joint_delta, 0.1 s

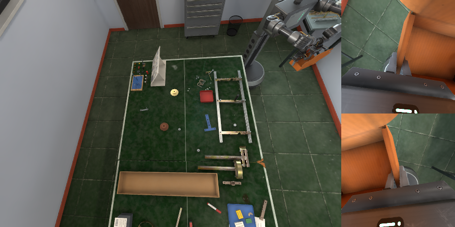R joints 101 7 -115 113 -68 -10 16, 476 -75 162, 21 -1 -98, -4 -100 0, 9. L joints 98 19 -111 116 -71 -13 4, 484 135 162, 20 0 -98, -4 -100 -1, 9. Torso joints 758. Base. Camera 946 -1672 1584, -37 7 -93, 42 90 -10

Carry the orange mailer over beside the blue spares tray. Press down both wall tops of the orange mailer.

R501499500503499499503496 L501501500504500498504491 B546498455
